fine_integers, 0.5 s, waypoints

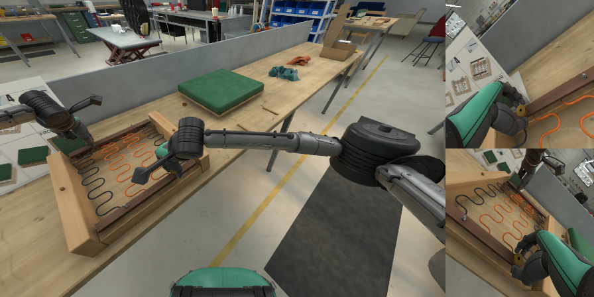R 417 151 83, 2 1 -100, 65 76 2, 27, tips 15 25 124, 23 67 125, 5 68 125, -10 41 58, -22 40 53. L 544 490 84, 1 2 -100, -66 -75 -3, 26, tips 14 -26 124, 24 -67 125, 6 -68 125, -10 -42 57, -22 -41 51. Base. Head 0 38. Camera 153 0 466, 68 0 -73, 0 -100 0
41666,15051,8330,10743,29330,200,2716,1494,2543,12380,2349,6720,12500,527,6798,12491,-1029,4140,5846,-2219,4030,5277,54447,49012,8403,-29103,11082,-69,2641,1438,-2591,12425,2361,-6673,12545,591,-6793,12525,-966,-4179,5711,-2187,-4112,5134,0,0,0,4,6619

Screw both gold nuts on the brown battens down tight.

41934,15025,8345,-4087,31183,402,2811,1508,2523,12387,2349,6828,12501,523,6821,12485,-979,4021,6506,-2157,3962,5872,54672,49230,8346,-30788,-3728,355,2743,1452,-2573,12429,2358,-6765,12543,590,-6868,12523,-963,-4120,6170,-2191,-3981,5755,2,-2,-4,-4,6619
